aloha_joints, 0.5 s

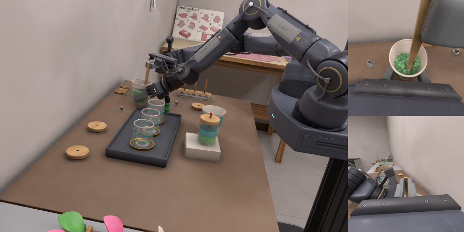R joints 41 85 61 70 16 44 -118, 646 -62 158, 32 95 2, 95 -32 6, 9. L joints -45 84 -40 80 -4 -19 33, 672 -54 29, 78 -21 -59, -26 -97 0, 52. Torso joints 557. Base. Camera 421 1112 462, 9 -92 -39, -98 -14 12
[-0.781, 1.461, -0.706, 1.394, -0.068, -0.327, 0.568, 0.47, 0.724, 1.478, 1.060, 1.215, 0.284, 0.775, -2.066, 0.08, 0.557, 0.000, 0.000, 0.000]

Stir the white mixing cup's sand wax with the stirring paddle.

[-0.783, 1.462, -0.707, 1.393, -0.067, -0.326, 0.568, 0.45, 0.566, 1.463, 0.982, 0.997, 0.291, 0.840, -1.883, 0.00, 0.557, 0.000, 0.000, 0.000]
